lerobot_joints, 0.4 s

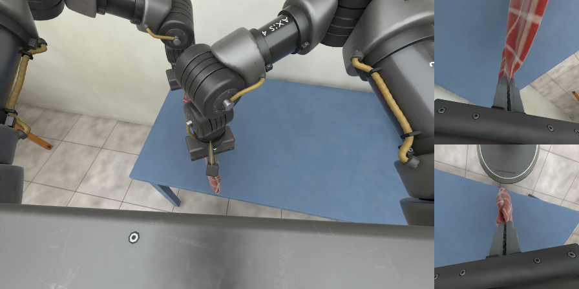R joints 105 -9 -102 119 -71 6 17, 332 31 231, 0 0 -100, -35 94 0, 2. L joints 110 9 -127 92 -58 7 12, 594 134 226, 20 7 -98, -35 94 0, 2. Torso joints 777. Base. Head 3 60. Camera 117 3 696, 50 3 -87, 5 -100 0
{"right_j1.pos": 104.7, "right_j2.pos": -9.0, "right_j3.pos": -101.8, "right_j4.pos": 119.2, "right_j5.pos": -70.8, "right_j6.pos": 6.1, "right_j7.pos": 17.1, "right_grip.pos": 2, "left_j1.pos": 110.2, "left_j2.pos": 8.8, "left_j3.pos": -126.7, "left_j4.pos": 91.6, "left_j5.pos": -58.4, "left_j6.pos": 7.2, "left_j7.pos": 12.0, "left_grip.pos": 2, "t1.pos": 777.4, "forward.pos": 0.0, "left.pos": 0.0, "turn_left.pos": 0.0, "pan.pos": 2.9, "tilt.pos": 60.1}

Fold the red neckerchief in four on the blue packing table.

{"right_j1.pos": 104.3, "right_j2.pos": -14.3, "right_j3.pos": -101.4, "right_j4.pos": 114.0, "right_j5.pos": -70.8, "right_j6.pos": 6.9, "right_j7.pos": 28.8, "right_grip.pos": 0, "left_j1.pos": 110.1, "left_j2.pos": 7.5, "left_j3.pos": -127.3, "left_j4.pos": 91.8, "left_j5.pos": -55.0, "left_j6.pos": 5.3, "left_j7.pos": 2.2, "left_grip.pos": 0, "t1.pos": 776.9, "forward.pos": -0.1, "left.pos": 0.0, "turn_left.pos": 0.0, "pan.pos": 2.9, "tilt.pos": 60.1}
